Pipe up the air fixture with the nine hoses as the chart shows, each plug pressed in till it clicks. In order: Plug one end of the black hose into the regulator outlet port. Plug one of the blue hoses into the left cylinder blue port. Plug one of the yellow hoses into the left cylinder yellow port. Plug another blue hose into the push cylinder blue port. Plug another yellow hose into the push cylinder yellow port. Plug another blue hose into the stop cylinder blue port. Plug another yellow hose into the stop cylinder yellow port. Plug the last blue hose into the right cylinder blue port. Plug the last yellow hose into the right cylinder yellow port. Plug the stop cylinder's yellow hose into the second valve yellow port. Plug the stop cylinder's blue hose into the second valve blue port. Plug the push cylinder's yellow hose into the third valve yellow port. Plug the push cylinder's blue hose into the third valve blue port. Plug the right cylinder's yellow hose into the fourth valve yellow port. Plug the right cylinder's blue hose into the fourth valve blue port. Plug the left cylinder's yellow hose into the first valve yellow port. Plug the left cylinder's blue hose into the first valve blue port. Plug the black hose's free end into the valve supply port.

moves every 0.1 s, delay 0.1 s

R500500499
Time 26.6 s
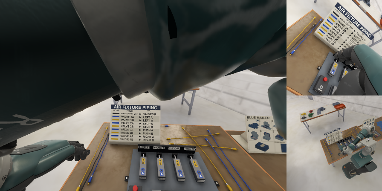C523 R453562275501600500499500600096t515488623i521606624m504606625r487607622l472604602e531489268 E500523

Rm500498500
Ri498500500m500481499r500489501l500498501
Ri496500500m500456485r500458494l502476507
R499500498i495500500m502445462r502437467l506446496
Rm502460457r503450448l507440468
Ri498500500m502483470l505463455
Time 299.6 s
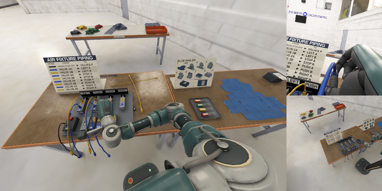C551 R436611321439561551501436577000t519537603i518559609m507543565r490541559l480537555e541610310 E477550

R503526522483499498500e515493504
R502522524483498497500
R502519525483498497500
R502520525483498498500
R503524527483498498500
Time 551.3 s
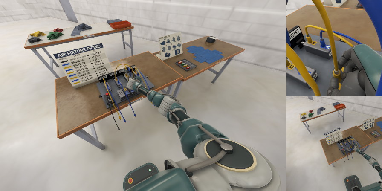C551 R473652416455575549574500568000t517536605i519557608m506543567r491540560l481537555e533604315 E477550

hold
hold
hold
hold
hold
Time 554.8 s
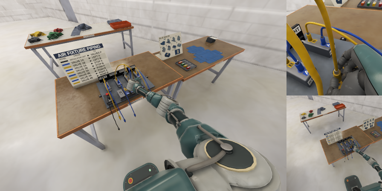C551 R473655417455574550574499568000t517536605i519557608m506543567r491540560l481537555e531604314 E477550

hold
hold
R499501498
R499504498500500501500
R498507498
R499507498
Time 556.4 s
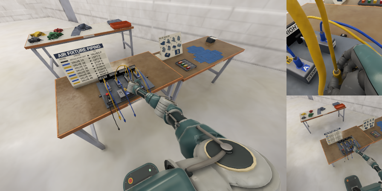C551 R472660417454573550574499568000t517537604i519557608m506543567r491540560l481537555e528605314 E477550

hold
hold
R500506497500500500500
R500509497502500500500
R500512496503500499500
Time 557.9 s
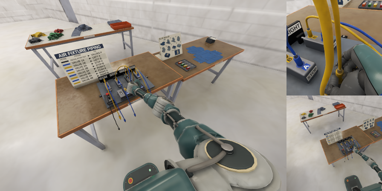C550 R472661419457574552573495568000t519540603i519554607m506544566r491540561l481537556e525604315 E477550

R502520495501501504500
hold
hold
R502509495t500511494i502489492
R502501496t500502499i500498499m500500501
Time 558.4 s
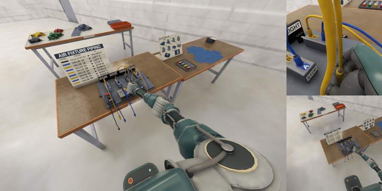C551 R472661419457575551573495568000t520540603i520552606m506544565r491540560l481537554e524604315 E477550

R502500496t500499500i500501500r501500500
R502499496t500498500i500502499
R504495496500501503500t500498500i500502499
R505490496498501503500t500498501i500502499
R506486497498501503500t499492501i499509499m500500503r499500502l500500501
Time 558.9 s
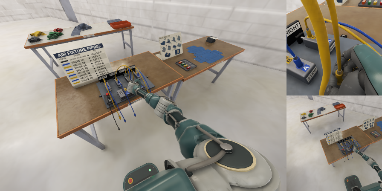C551 R473659417455574550574498568000t521536605i519556607m506544566r492540560l481537554e528605313 E477550

R506486497498501502500t497487501i498514499m500500505
R504491497498501501500t496488501i498513500m500500506l499501503
Rt496491500i499505501m500500505r499500502
Rt499500500i500499501r499500502
Rt500504500r499500502
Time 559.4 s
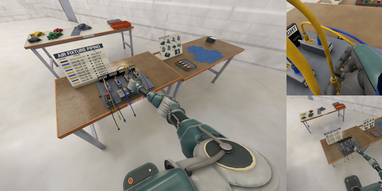C551 R474655416454575548575502567020t516521606i517570607m506543573r491540563l479538557e532605314 E477550

Ri500499500m500500501r500500502l500501501
Rr500500502
R500499499500499499500t500503500i500495500l500501502
R498499499500499497500
R497498499500499496500t501503500i501495500
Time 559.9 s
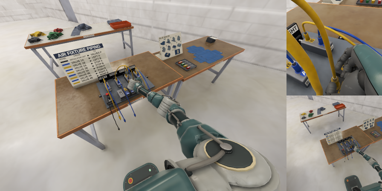C551 R474655417455575548574502567013t517527606i517566608m506543574r490540566l479539559e532605314 E477550

Rt501503500i501495500
Rt501503500i501495500
Rt500503500i500495500
Rt500503500i500495500
Rt499499500i500495500
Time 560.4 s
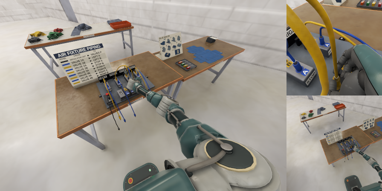C551 R474655417456576548574500568005t518531607i518558608m506543574r490540566l479539560e531604314 E477550

Rt500498500i501495500
Rt500503498i500497498
Rt501512495i501493495m500500497r500501498l500500498
Rt501514494i502491494r500500497l501500497
Rt501511495m500500497r500500497
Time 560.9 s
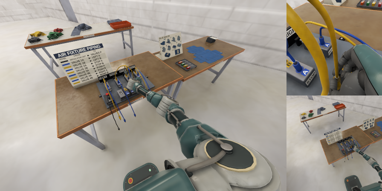C551 R473655417456576548573500568000t518534605i519554607m506543572r490540565l479539559e531604314 E477550

Rt501511495i502489494m500500497r500500497l501500497
Rt501512494i502488493m500500497r500500497
R502503499t501516491i502485490m500500497r500500497l500500498
R501506499t502520488i504483488m500500497r500500497l500500498
R501509498t502523485i504481485m500500497l500500498
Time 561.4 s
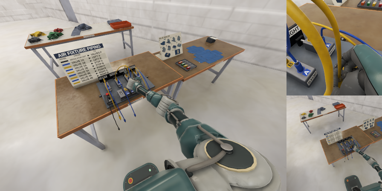C551 R473655417456576548573500568000t519539604i520549605m506543568r490540560l479539555e530604315 E477550

R501512498i505480484m500500497r500501498l500501498
R502515498t503523484i505480483m500500497r500501498l500501498
R502517498m500501498
R502517497r499501499l500501499
R504512498t503525482i505479481m500501499
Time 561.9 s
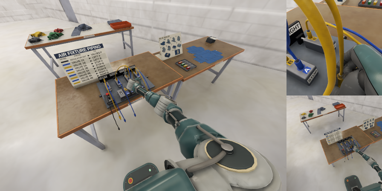C551 R473658418456576548573500568000t519539606i520548607m506544562r490541557l479540552e528604315 E477550

R504510496r500502499l500501499
R504512497
R504514497
R504514497
R504512497
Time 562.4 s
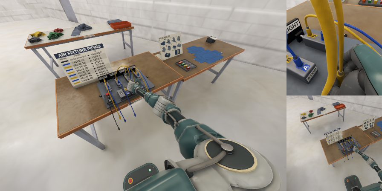C551 R472660418456576548573500568000t519539606i520548607m506545561r490543556l478542551e526604315 E477550

hold
hold
R504506497
R504503497t501517490i503487488m500499503r499499502l500499501
Rt499502497i499505497m500497506r499499503l500499503
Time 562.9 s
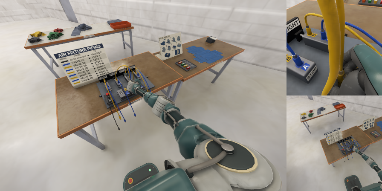C551 R472661418456576548573499568000t519539606i520548607m506545562r490543556l478542551e525604315 E477550

R504502497t498489501i497518500m500499512r500498508l501498507
R506498496t498488499i497519501r500499505
R507493496499501500500t498486501i498517501m500501510
R505488496t498490500i499506500r500500502l500500504
R503486496i500501500m500500501r500500502
